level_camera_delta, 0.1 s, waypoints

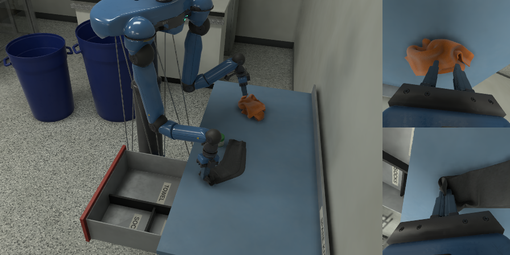R 90 1240 1170, -15 98 -14, 88 19 42, 4. L 347 1149 1782, 26 97 2, -3 -1 100, 37. Base. Camera 1458, 1 63 78, 100 -2 0

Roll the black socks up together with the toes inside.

R520480510482502505496 L500500500 B500500500
